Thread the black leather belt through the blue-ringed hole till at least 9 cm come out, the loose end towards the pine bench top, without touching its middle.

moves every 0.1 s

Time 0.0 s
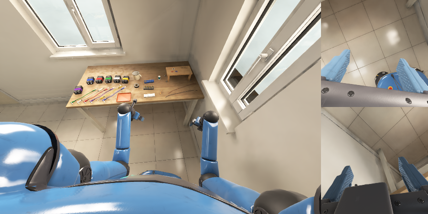C553 R567685335500598520413490548094e556654249 L452683358511593534589506455094e446655262

R500500500500500500460
R494501497500506502460
R484503491500516505460
R476505486499524508500
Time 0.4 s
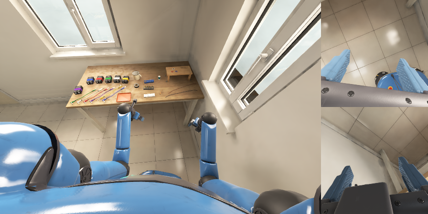C553 R562686333498598520422486562089e555654247 L452683358511593534589506454094e446655262

R471505484498530510500
R469506483497532511460
R468508482497533511467
R469508483495534511500
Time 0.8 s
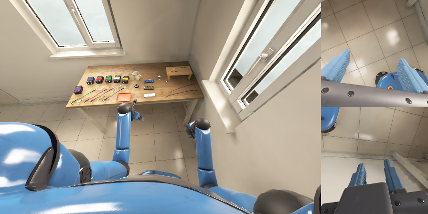C553 R548690325492598518465480591034e553655239 L452683358511593534589506454094e446655263

R471507483494534511500
R472507483493533511500
R472507484493533510500
R472507484492534509500
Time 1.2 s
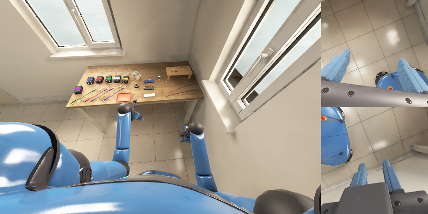C553 R535693318485598514518489598034e553656233 L452683358511593534589506454094e446655263

R473507484491534509500
R475508485490533508500
R475507485489533507500
R476507486489533507500
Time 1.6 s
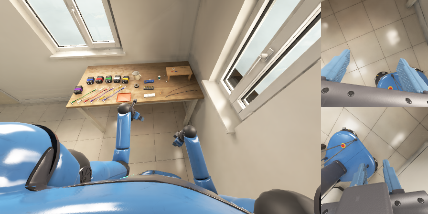C553 R524696311479598508564507576034e553656230 L452683358511593534589506454094e446655263

R477507486488533506500
R478507486487533505500
R478506487487533505500
R479507487487533504500
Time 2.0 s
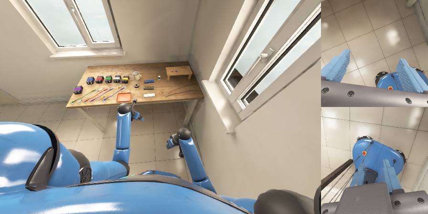C553 R515699306475597502590522538034e554656230 L452683358511593534589506454094e446655263

R481507488487533503500
R481506488487533502500
R482506488486533501500
R483506489486533501500
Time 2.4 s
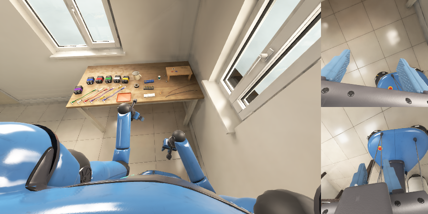C553 R506702300472596495594527478034e554656230 L452683358511593534589506454094e446655263

R483506490486533500500
R484506491485532499500
R485506491485532499500
R486506491486531498500
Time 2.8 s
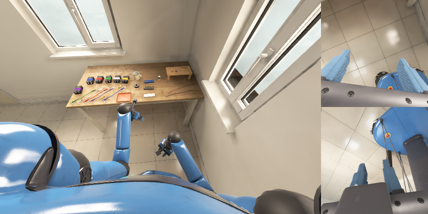C553 R498705295469594488571515431034e553656231 L452683358511593534589506454094e446655262

R488505492487528497500
R490504494489523498500
R493503495492517499500
R496502497496510499500
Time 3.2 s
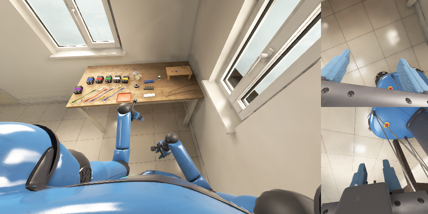C553 R495707293468593484546501411034e553656232 L452683358511593534589506454094e446655262

hold
hold
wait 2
B502500500
B505500500
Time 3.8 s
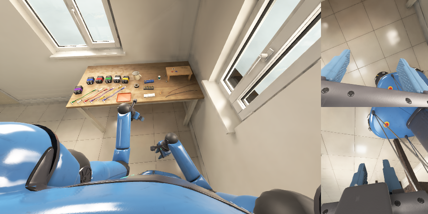C553 R494707293468593485544501410034e553656233 L452683358511593534589506454094e446655263

R500500501499500500500 B508500500
B511500500
R500500501 B513500500
B515500500
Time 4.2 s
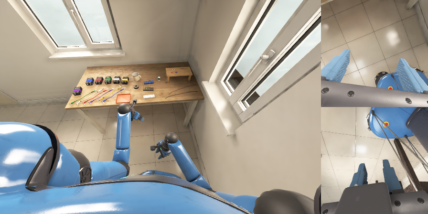C553 R494707293468593484544500410034e552656234 L452683358511593534589506454094e447655264

B517500500
B519501500
B521501500
B524500500
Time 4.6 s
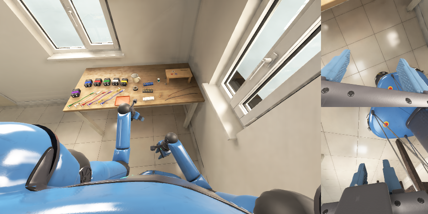C553 R494707293468593484544500410034e552656233 L452683358511593534589506454094e446655263

B526500500
B528500500
B529500500
B531500500
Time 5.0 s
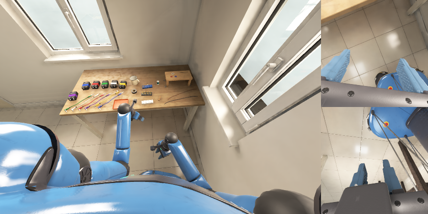C553 R494707293468593484544500410034e552656233 L452683358511593534589506454094e446655263

B533501500
B535501500
B536500500
B537500500
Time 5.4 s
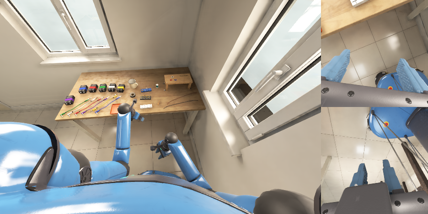C553 R494707293468593484544500410034e553656233 L452683358511593534589506454094e447655263

B538501500
B539501500
B540500500
B540500500
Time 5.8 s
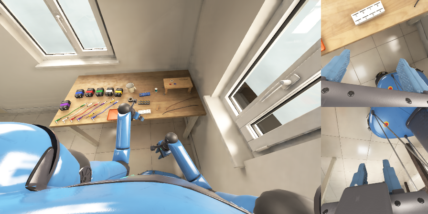C553 R494707293468593484544500410034e552656233 L452683358511593534589506454094e447655263

B541501500
B542501500
B542500500
B542500500
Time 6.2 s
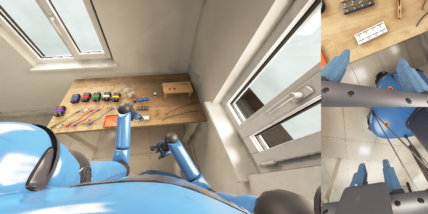C553 R494707293468593484544500410034e552656233 L452683358511593534589506454094e446655262

B542501500
B542501500
B542500500
B541500500
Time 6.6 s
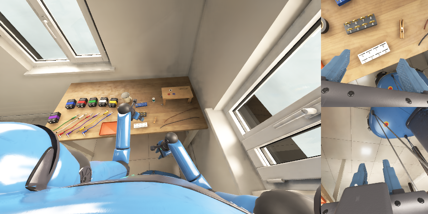C553 R494707293468593484544500410034e552656233 L452683358511593534589506454094e447655263

B540501500
B540501500
B539500501
B538500501
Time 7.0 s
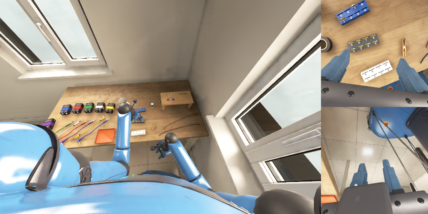C553 R494707293468593484544500410034e553656235 L452683358511593534589506454094e447655265

B537500500
B536501499
B534501500
B532500500
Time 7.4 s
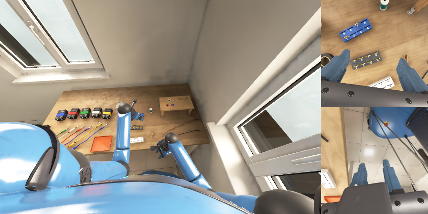C553 R494707293468593484544500410034e552656234 L452683358511593534589506454094e446655264

B531500500
B529500500
B527500500
B525500500
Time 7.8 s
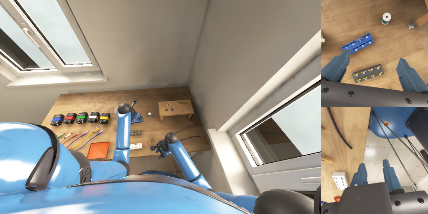C553 R494707293468593484544500410034e552656232 L452683358511593534589506454094e446655262

B524501500
B522501500
B519500500
B516500500
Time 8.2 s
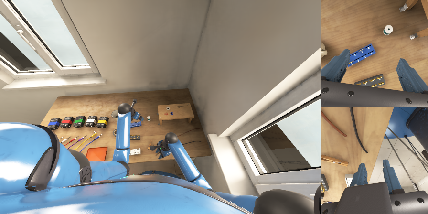C553 R494707293468593484544500410034e552656232 L452683358511593534589506454094e447655262

B514500500
B512500500
B510500500
B507500500
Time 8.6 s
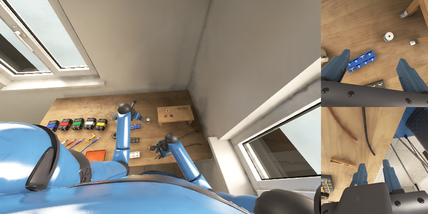C553 R494707293468593484544500410034e552656233 L452683358511593534589506454094e446655262

B505500500
hold
hold
hold
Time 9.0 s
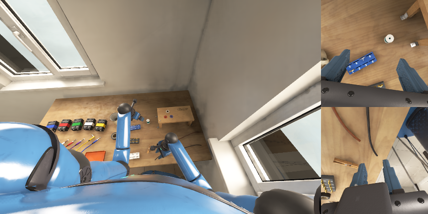C553 R494707293468593484544500410034e552656232 L452683358511593534589506454094e446655262

L500499499
hold
hold
R503508502500501500486
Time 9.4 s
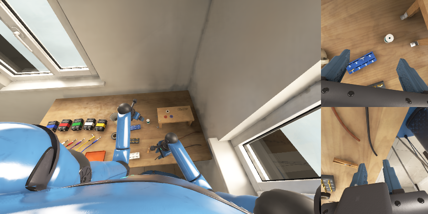C553 R494707293468593484544500410034e552656233 L452683358511593534589506454094e446655262

R506516504500502500500
R507520504500502500500
R507520505500503500500
R506516504
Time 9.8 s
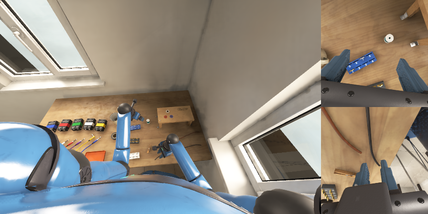C553 R497715294467593484542499409026e552656233 L452683358511593534589506454094e446655263

R504512503501502500500
R502506502
hold
hold
hold
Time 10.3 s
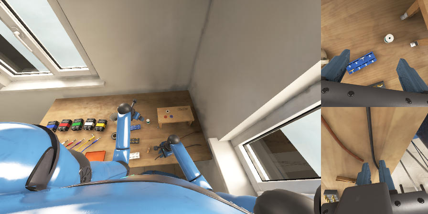C553 R498719296467593486540500408020e552656233 L452683358511593534589506454094e446655263

hold
R500501499500499500497
R500503499500498500500
R501505499
R501505499500499500500
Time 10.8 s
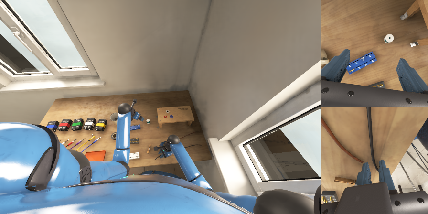C553 R498720295467593485541500409020e552656233 L452683358511593534589506454094e446655262

R500505500
R500505500500499500500
R500505500
R500505500
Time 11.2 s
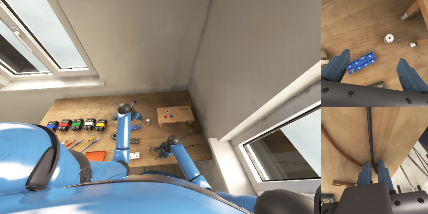C553 R498723295467593485543500410017e552656233 L452683358511593534589506454094e446655262

R500505500
R500500500
hold
hold
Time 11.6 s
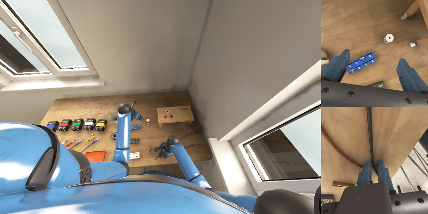C553 R498723296467593485543500410017e552656234 L452683358511593534589506454094e446655263

hold
hold
hold
R500500500500500500483
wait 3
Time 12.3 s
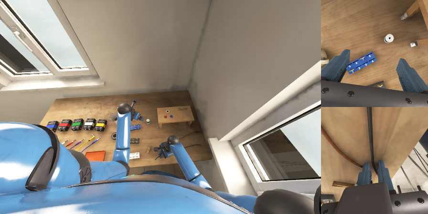C553 R498723295467593485543500410012e552656233 L452683358511593534589506454094e446655262

hold
hold
hold
hold
R502491501502500496500
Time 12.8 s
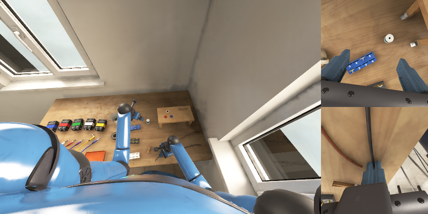C553 R499722295468594485543500409004e552656233 L452683358511593534589506454094e446655262

R505482502504499492500
R508473504505498489500
R510465505507497486500
R511462506508497485500
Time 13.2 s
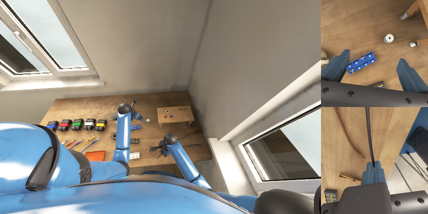C553 R502709297486599494546501411004e552656233 L452683358511593534589506454094e446655263

R511463506509496485500
R511463506510495486500
R510464507511494488500
R510466508512493489500
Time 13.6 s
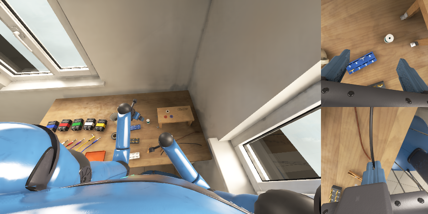C553 R507693300506599510553506415004e551656234 L452683358511593534589506454094e446655262

R510467508513492490500
R510468508513492491500
R510470508513491491500
R510471509512490491500
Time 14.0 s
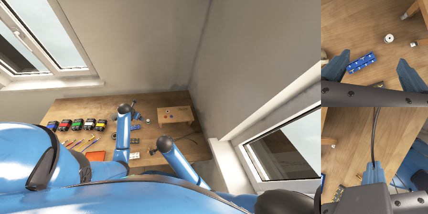C553 R511680303516595529564513424003e552656233 L452683358511593534589506454094e446655262

R510471510511490491500
R509472510510489490500
R509474510508488489500
R509476511506488488500
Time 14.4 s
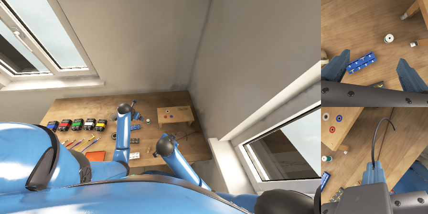C553 R516666309523585547579511440003e552656232 L452683358511593534589506454094e446655262

R508476511506488489500
R508477511506487490500
R508478512506485491500
R508478513506485493500
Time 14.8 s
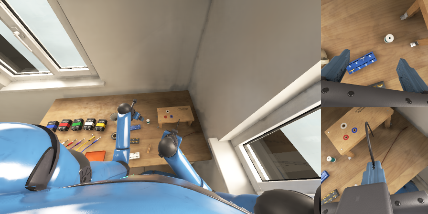C553 R520656314524577560591503460003e552656232 L452683358511593534589506454094e446655262

R508479513506485494500
R507481514506484496500
R506482515506483498500 L501500500501500500460
R505483516506483499500 L505500497504502498460
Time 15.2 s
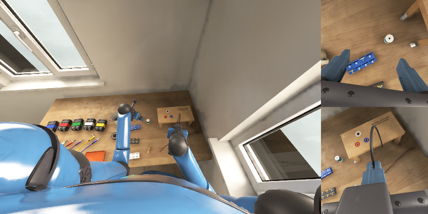C553 R522648320513571569598501481003e555656230 L452683358511593535589506455094e446655262

R505484516505483499500 L509501495507503496460
R505485516505483499500 L513501493510504495500
R505486516504483500500 L515501491512505493500
R504487518502483500500 L516502490512504492460
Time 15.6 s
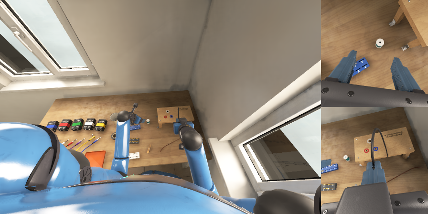C553 R525641328492566575599500511003e554656229 L458684355523585548586506449063e446656251

R503488519502483500500 L517502490512504492464
R502490520501483500500 L518502490513503492500
R502492522501482500500 L518502489513502491500
R502494524501482500500 L519501488513501491500
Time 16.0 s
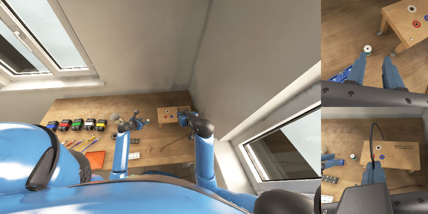C553 R526637338471564571593500538003e552655238 L467685350535570562585505447034e447655236

R501497525500482500500 L519501488512501491500
R500502529500482500500 L519502488512500490500
R498508533500483500500 L518503488512499490500
R496517536500486501500 L518503487512498491500
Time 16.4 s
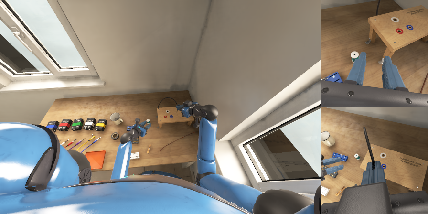C553 R525639352453564561579500561003e553653253 L475686344543552574585503448034e445652223

R495527537500489500500 L519503486512497491500
R494536532500493500500 L519503486512496491500
R493542524500497500500 L519503485512496491500
R493546516 L519504484512495492500
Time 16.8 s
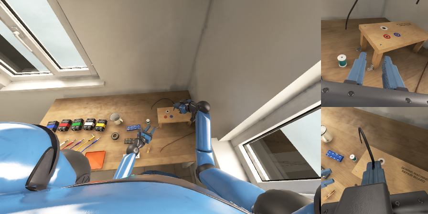C553 R523654364447564556573500568003e553651259 L483687339545534583588500452034e438648215

R494548510 L520505484512494493500
R496543504 L520505485511492494500
R498536501 L516506486508491497500
R498528500 L511507490505492499500
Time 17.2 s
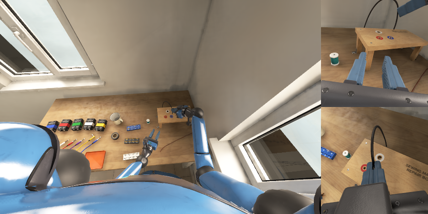C553 R521674367448564556573500568003e553652256 L492691331536516592593500464034e424648221

R499520500500500500500 L508504493503494499500
R500511499 L504502496
L501500499501499500500
L500499500
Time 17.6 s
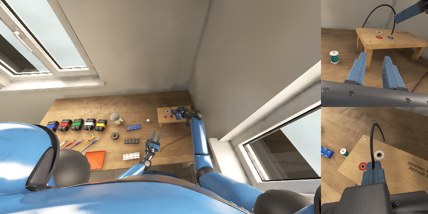C553 R521678367447564556573500568003e553653255 L493691330532514594595500468034e421649226

hold
hold
hold
hold
